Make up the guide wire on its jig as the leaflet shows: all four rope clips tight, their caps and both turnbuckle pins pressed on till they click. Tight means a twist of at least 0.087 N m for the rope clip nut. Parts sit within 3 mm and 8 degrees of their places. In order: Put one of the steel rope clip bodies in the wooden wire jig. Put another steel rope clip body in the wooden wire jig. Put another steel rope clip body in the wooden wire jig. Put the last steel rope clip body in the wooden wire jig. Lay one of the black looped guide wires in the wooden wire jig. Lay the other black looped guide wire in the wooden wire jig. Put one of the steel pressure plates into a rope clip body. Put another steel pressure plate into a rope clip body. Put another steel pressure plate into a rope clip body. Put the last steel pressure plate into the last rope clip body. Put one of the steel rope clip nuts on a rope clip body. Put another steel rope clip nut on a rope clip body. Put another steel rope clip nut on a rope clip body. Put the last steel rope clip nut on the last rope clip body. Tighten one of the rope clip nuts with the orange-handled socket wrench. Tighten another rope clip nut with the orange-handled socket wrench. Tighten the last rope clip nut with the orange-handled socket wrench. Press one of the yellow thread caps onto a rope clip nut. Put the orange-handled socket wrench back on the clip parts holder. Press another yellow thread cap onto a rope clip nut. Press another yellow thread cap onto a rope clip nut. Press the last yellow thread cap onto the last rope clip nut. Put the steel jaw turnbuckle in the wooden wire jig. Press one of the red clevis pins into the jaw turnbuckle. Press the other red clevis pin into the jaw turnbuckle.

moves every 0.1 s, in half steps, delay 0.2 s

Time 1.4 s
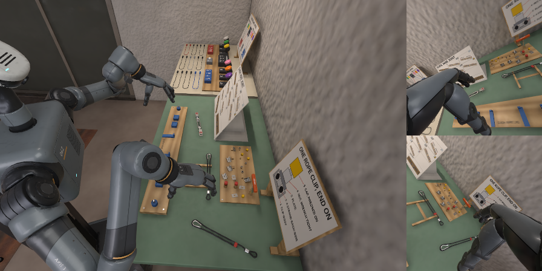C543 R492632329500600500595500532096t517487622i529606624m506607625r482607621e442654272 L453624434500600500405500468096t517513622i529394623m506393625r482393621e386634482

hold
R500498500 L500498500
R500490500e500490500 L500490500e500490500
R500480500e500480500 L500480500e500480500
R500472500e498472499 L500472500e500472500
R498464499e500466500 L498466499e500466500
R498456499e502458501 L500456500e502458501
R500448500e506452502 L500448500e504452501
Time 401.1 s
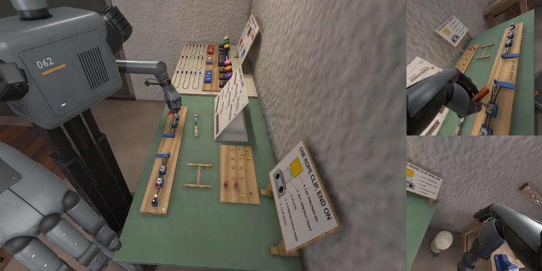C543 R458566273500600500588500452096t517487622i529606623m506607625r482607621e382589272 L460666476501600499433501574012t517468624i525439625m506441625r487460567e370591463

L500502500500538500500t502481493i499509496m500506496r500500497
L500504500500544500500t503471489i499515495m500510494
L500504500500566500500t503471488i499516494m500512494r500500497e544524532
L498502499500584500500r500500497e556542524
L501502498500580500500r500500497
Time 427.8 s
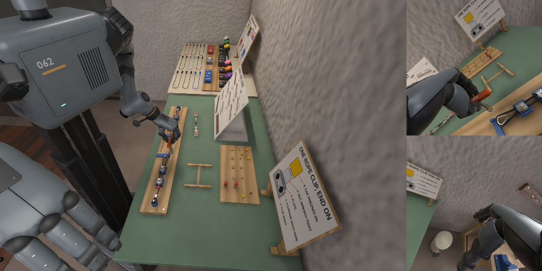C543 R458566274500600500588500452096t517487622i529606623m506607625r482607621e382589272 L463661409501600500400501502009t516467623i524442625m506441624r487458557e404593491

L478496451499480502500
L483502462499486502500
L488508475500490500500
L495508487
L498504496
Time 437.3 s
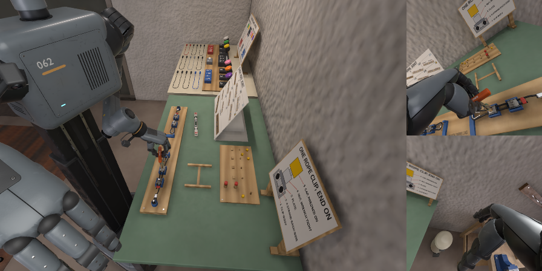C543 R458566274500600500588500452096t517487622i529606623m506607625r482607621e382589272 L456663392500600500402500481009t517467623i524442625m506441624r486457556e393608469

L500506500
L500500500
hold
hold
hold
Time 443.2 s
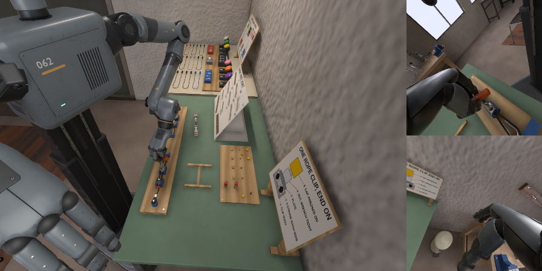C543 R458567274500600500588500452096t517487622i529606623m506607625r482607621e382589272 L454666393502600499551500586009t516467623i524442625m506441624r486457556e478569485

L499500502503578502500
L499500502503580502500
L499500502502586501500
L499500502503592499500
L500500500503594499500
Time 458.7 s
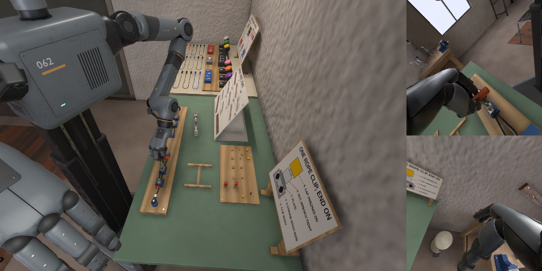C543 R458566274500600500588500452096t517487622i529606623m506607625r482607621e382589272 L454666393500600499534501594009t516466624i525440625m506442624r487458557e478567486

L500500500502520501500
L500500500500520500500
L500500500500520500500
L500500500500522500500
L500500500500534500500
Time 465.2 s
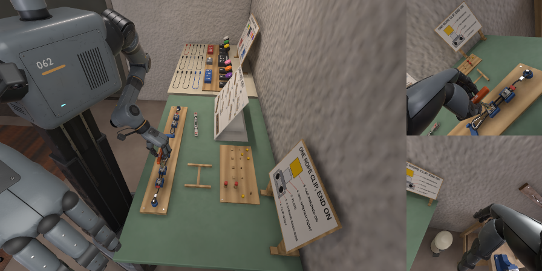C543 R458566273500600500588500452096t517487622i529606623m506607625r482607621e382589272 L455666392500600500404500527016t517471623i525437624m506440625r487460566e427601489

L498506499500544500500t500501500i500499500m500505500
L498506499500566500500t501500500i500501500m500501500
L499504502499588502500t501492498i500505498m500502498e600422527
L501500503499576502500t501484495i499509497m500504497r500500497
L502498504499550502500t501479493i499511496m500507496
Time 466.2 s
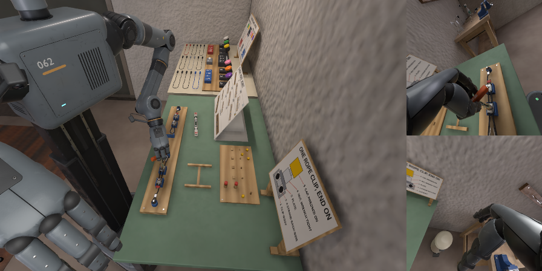C543 R458566273500600500588500452096t517487622i529606623m506607625r482607621e382589272 L454667393500600500467500594009t516468623i525440624m506444624r487460562e457579496

L502500501499530502500r500499497
L500498500499528502500
L498498499502528501500
L497500501502530501500r500499499
L499500502500530500500e529484486
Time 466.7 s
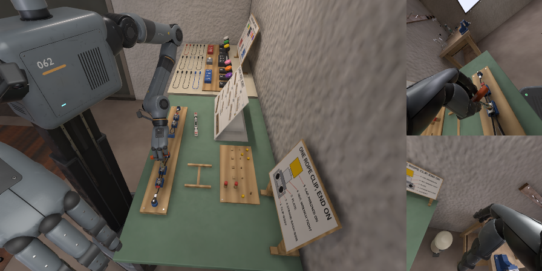C543 R459566274500600500588500452096t517487622i529606623m506607625r482607621e382589272 L454667393500600499496501600009t516468623i525440624m506444624r487459558e466573493

L502498501500528500500e522486489
L500498500500526500500r500499499
L500498500500524500500e526486484
L499500502502524501500
L499500502502524501500e527484485
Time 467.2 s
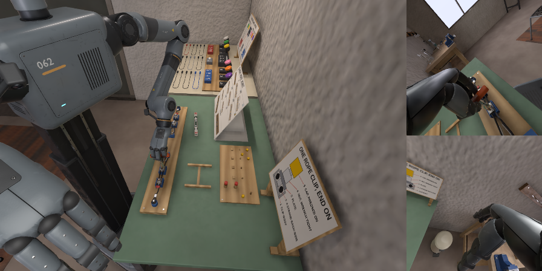C543 R458566273500600500588500452096t517487622i529606623m506607625r482607621e382589272 L454667393500600499520501598009t516468623i525440624m506444624r487458557e472570490

L500498500500524500500
L500498500500526500500e525488481
L500500500500536500500
L497500501502548501500
L500498500502552501500
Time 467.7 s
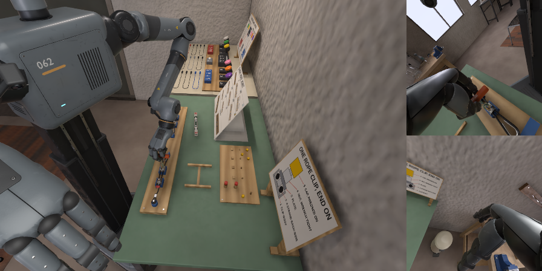C543 R458567274500600500588500452096t517487622i529606623m506607625r482607621e382589272 L454667393500600499545501589009t516468623i525440624m506444624r486458556e482565483

L503498499502550501500
L502498501503546499500
L502498501503544499500
L499498502500544500500
L499498502500542500500
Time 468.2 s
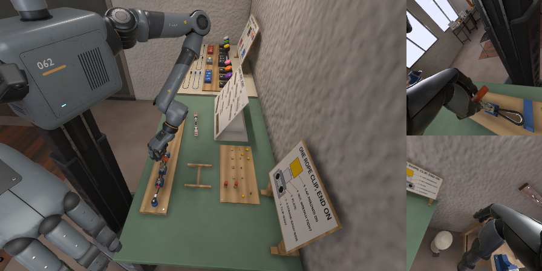C543 R459567273500600500588500452096t517487622i529606623m506607625r482607621e382589272 L454667393500600499577500564009t516468623i525440624m506444624r486458556e495557468

L500500500502552501500
L501500498503568499500
L501498498503584499500
L503498499503596499500
L501498498502570501500
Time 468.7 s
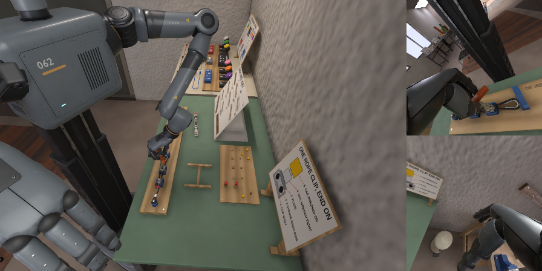C543 R458566274500600500588500452096t517487622i529606623m506607625r482607621e382589272 L454667394500600499599500512009t516468623i525440624m506444624r486458556e503555448

L501498498500528500500
hold
hold
L499500502
hold
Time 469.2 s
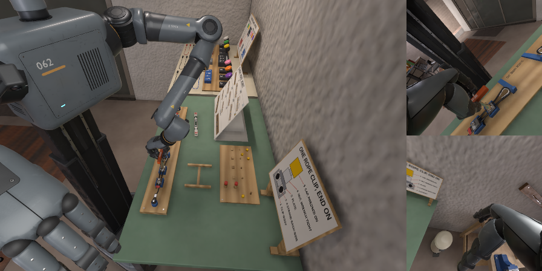C543 R458566273500600500588500452096t517487622i529606623m506607625r482607621e382589272 L454666394500600499596500473009t516468623i525440624m506444624r486458556e504556440

L498500499500496500500t502489497i499506498m500505498
L500500500500484500500t500498500i500501500m500501500e499494509
L499500502500476500500t500501500i500499500m500499500
L499498502500480500500t500501500i500498500m500498500
L499498502500488500500t500501500i500498500
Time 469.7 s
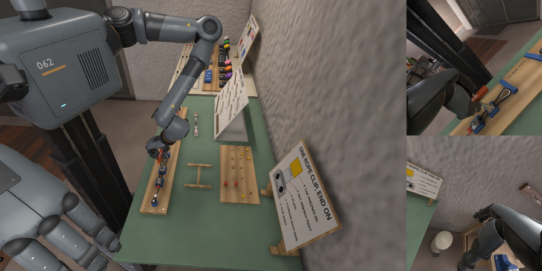C543 R458567273500600500588500452096t517487622i529606623m506607625r482607621e382589272 L454667394500600499597500478011t516469623i525439624m506444625r486458556e504556441

L500498500500490500500t500502500i500497500m500498500
L500488500500488500500t500507500i501493500m500490500r500501503
L500464500500484500500m500489500r500502506
L500456500500468500500t501504500r500502507
L499474502500436500500r500501506e481474564
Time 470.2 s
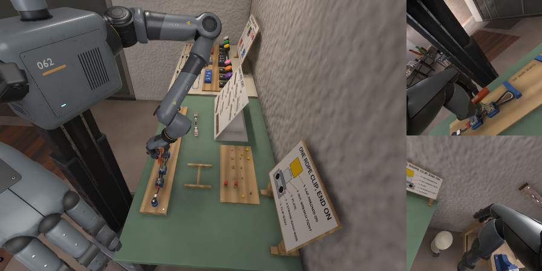C543 R458567273500600500588500452096t517487622i529606623m506607625r482607621e382589272 L454664394500600499600500493022t516474623i525434625m506437625r487458558e503553447

L499492502500414500500r500500504e474480574
L499500502500414500500r500500503e468496575
L498502499499420502500
L498500499497428501500
L498500499498436499500
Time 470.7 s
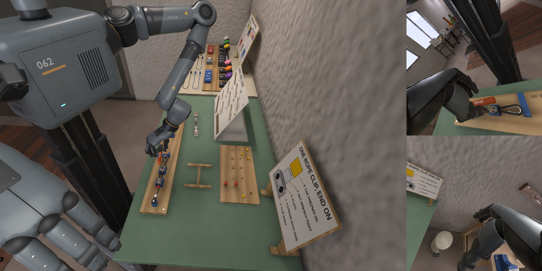C543 R458566274500600500588500452096t517487622i529606623m506607625r482607621e382589272 L454659394500600501584499554029t517476623i526431625m506431625r487460566e496550466

L497502501498440499500
L497502501498442499500
L499502502498440499500
L502502501498440499500
L502502501498440499500
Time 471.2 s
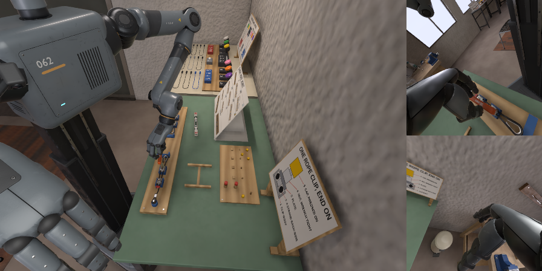C543 R458566274500600500588500452096t517487622i529606623m506607625r482607621e382589272 L454659393500600501545500589029t517476623i526431625m506431625r487460566e483559483

L500500500498434499500
L500502500498422499500e418556536
L501502498499410497500
L503502499499402497500
L503500499499398497500e392592499
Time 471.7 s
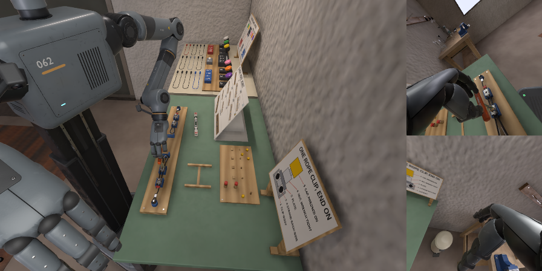C543 R458567274500600500588500452096t517487622i529606623m506607625r482607621e382589272 L454659393499600500486500599029t517476623i526431625m506431625r487460566e463571495

L502502501499394497500
L501500498501394498500e381606458
L502502501501396498500
L500508500501406498500
L498530499503438499500e434558441
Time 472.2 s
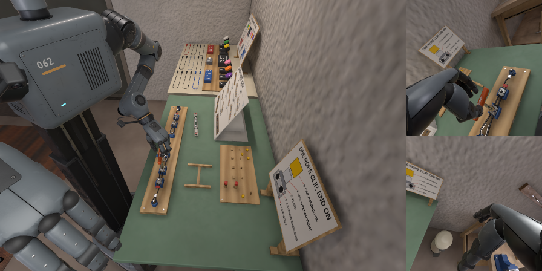C543 R458566274500600500588500452096t517487622i529606623m506607625r482607621e382589272 L455659392499600498408500538029t517476623i526431625m506431625r487460566e428600490

L498542499503472499500
L500530500503492499500
hold
hold
hold
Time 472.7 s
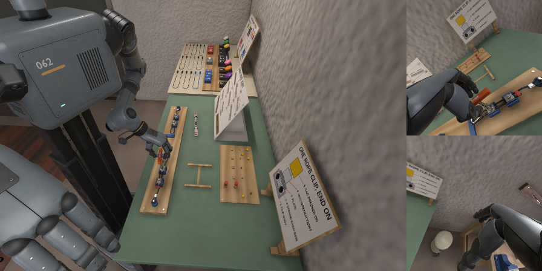C543 R458567273500600500588500452096t517487622i529606623m506607625r482607621e382589272 L455666392500600500400500501029t517476623i526431625m506431625r487460566e419608482

hold
Lt500499500i500501500m500501500
L500500500500502500500t500495500i500504500m500505500
L502500501500506500500i500504500
L502500501500510500500t500496500i500505500m500505500
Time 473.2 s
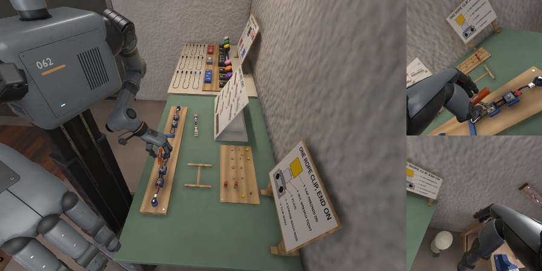C543 R458566273500600500588500452096t517487622i529606623m506607625r482607621e382589272 L455666392500600500400500501028t517476623i526431625m506431625r487460566e419608482

L500500500500516500500t500496500i500505500m500505500
L498500499500524500500i500505500m500505500
L500500500500532500500t500496500i500505500m500506500
L500500500500538500500t500496500i500505500m500506500
L500502500500540500500t500501500i500500499m500506500e549468531
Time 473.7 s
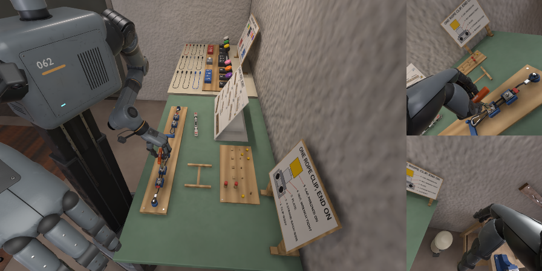C543 R458566273500600500588500452096t517487622i529606623m506607625r482607621e382589272 L455666392500600500401500516014t517470624i525438625m506439625r487460566e425604486

L499506502500544500500i500499500m500506500
L499506502500568500500t500492498i500505499m500503498
L497502501499592502500t501483495i499509498m500504497r500500497e603418536
L499502502499604502500t502477493i499513496m500505496
L502500501499600502500m500507496r500500497
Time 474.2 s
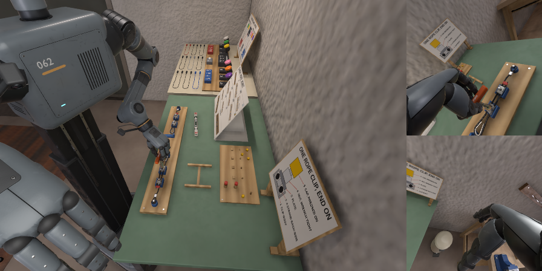C543 R458566273500600500588500452096t517487622i529606623m506607625r482607621e382589272 L454666392501600500422500563011t517470624i525439625m506445625r487460566e443591495

L502500501499572502500m500508496r500500497
L501500503500546500500i499512496r500500497
L499498502500534500500r500500497
L497500501502532501500
L500500500502530501500r500499497
